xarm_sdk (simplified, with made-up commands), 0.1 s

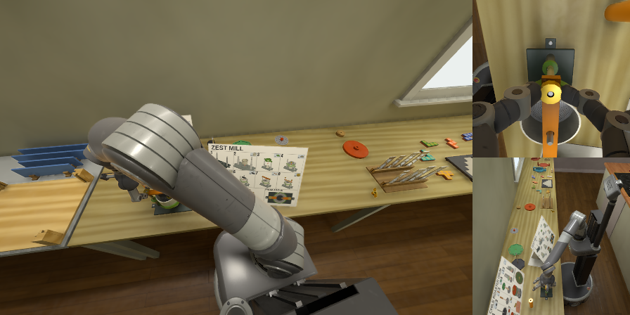R 442 440 173, 1 0 -100, 98 -20 1, 19, tips 0 -23 175, 30 102 173, 0 19 177, -30 103 173. Base. Head -16 52. Camera 12 136 826, 60 -17 -78, -28 -96 0
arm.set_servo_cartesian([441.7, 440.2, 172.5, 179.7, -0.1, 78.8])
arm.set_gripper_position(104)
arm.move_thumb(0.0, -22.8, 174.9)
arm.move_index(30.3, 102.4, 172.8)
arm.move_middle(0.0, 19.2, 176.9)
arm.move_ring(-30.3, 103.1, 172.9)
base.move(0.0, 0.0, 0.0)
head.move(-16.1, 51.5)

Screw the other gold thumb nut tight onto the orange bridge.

arm.set_servo_cartesian([441.9, 440.2, 173.4, 179.7, 0.0, 76.3])
arm.set_gripper_position(21)
arm.move_thumb(0.0, 3.2, 162.6)
arm.move_index(30.3, 97.4, 175.8)
arm.move_middle(0.0, -18.6, 156.4)
arm.move_ring(-30.3, 101.1, 173.9)
base.move(0.2, 0.0, 0.0)
